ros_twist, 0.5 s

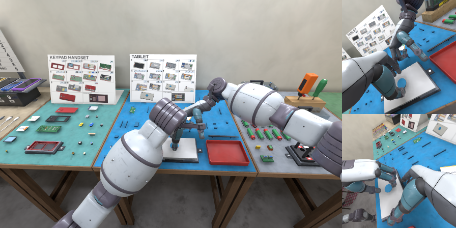R 749 -52 58, -77 17 -62, 46 82 -34, 85, tips 22 -14 152, 21 128 153, 8 54 93. L 701 2 64, 1 0 -100, -100 0 -1, 50, tips 20 -23 152, 31 -93 155, 6 -93 155. Base. Camera 237 3 556, 80 3 -60, 4 -100 0

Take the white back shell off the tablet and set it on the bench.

right_twist: {linear: {x: 0.000, y: 0.000, z: 0.000}, angular: {x: 0.00, y: 0.00, z: 0.00}}
right_gripper: {position: 0.085}
right_thumb: {thumb_x: 0.000, thumb_y: 0.000, thumb_z: 0.000}
right_index: {index_x: 0.000, index_y: 0.000, index_z: 0.000}
right_middle: {middle_x: 0.000, middle_y: 0.000, middle_z: 0.000}
left_twist: {linear: {x: 0.000, y: 0.000, z: -0.007}, angular: {x: 0.00, y: 0.00, z: 0.00}}
left_gripper: {position: 0.048}
left_thumb: {thumb_x: 0.002, thumb_y: -0.002, thumb_z: 0.001}
left_index: {index_x: -0.002, index_y: 0.003, index_z: 0.000}
left_middle: {middle_x: 0.000, middle_y: 0.002, middle_z: 0.000}
cmd_vel: {linear: {x: 0.000, y: 0.000}, angular: {z: 0.000}}
